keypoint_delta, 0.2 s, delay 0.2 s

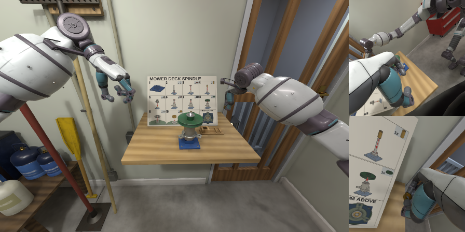R 323 296 661, -5 100 5, 28 -3 96, 8, tips 24 37 133, 26 77 135, 9 56 79. L -210 162 419, 0 100 1, -97 0 23, 24, tips 24 -28 133, 25 -89 135, 9 -54 93. Camera 380, 0 47 88, 100 0 0

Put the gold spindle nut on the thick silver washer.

R454458429506499501491500486t501507497i501492497m500499501 L500500500495500501504500499t500500500i500500500m500500500
